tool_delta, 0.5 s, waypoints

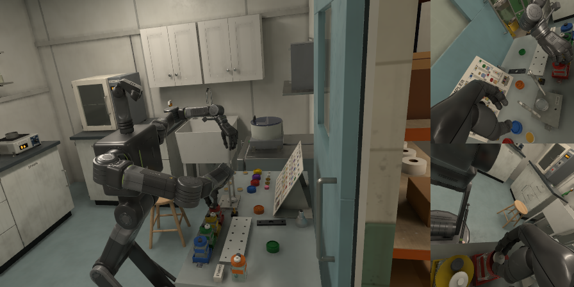R -96 757 1316, 0 100 0, -65 0 76, 19, tips 15 27 125, 24 60 126, 7 62 125, -10 42 59, -22 41 54. L 19 565 1594, 0 100 0, -60 0 80, 27, tips 15 -26 125, 24 -67 125, 6 -68 125, -10 -40 66, -21 -39 60. Base. Camera 867, -3 32 95, 99 10 0

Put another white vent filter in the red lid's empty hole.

R500501501500500500505t500497500i500503500m500503500r500500500l500500500 L500500500500500500501t500500500m500500500r500500500l500500500 B500500500
